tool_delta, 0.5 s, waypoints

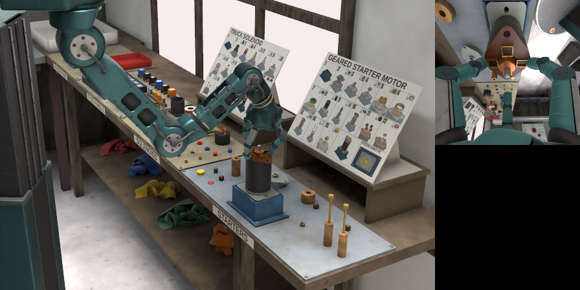R 109 750 1699, -17 95 27, -98 -18 0, 79, tips 0 -45 152, 39 22 153, -46 27 153. Base. Camera 951, 0 40 92, 100 0 0

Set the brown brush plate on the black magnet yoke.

R500500500500500500519t500487499i513508499m500500500 B500500500
